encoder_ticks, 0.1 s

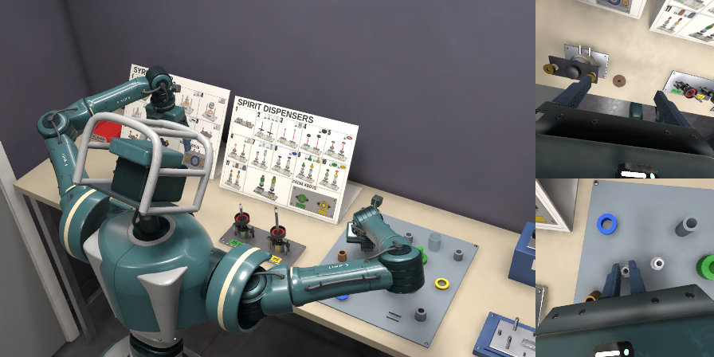R joints 102 57 -122 102 -104 40 31, 542 -269 913, 46 18 -87, 37 -93 0, 15. L joints 122 57 -108 92 -73 99 -147, 467 333 1121, 0 0 -100, 0 -100 0, 110. Torso joints 409. Base. Camera -631 -781 2175, 64 45 -62, 53 -85 -7
3205,2699,659,3210,865,2507,2395,15,3434,2699,824,3092,1218,3174,379,110,409,0,0,2048

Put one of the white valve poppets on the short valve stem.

3210,2701,661,3214,868,2513,2394,11,3434,2699,824,3092,1218,3174,379,110,409,0,0,2048
